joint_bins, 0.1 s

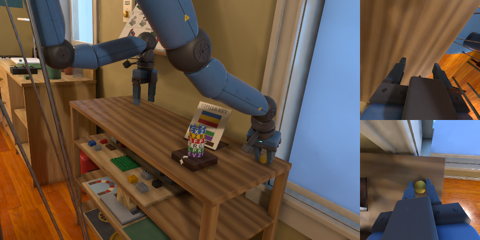R joints 5 29 38 15 -40 -30, 675 -231 20, 48 13 -87, 26 -97 0, 31. L joints 0 6 99 0 -105 -76, 470 215 132, 0 0 -100, -97 -25 0, 72. Torso joints 802. Base. Camera -98 -678 399, 62 72 -31, 77 -63 8

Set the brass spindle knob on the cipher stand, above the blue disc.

128 123 141 125 120 132 0 128 128 128 128 128 128 196 128 128 128 128
